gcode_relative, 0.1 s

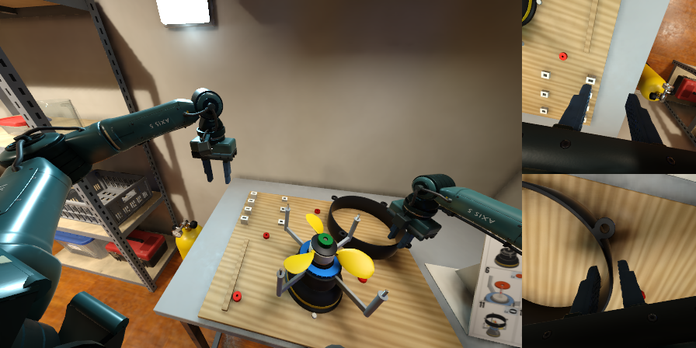R 589 -244 112, 0 0 -100, -83 -56 0, 24. L 470 301 291, 0 0 -100, -18 98 0, 44. Base. Camera 113 32 581, 79 30 -54, 35 -94 0

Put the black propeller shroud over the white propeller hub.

T2 G91 G1 X-0.1 Y0.1 Z0.4
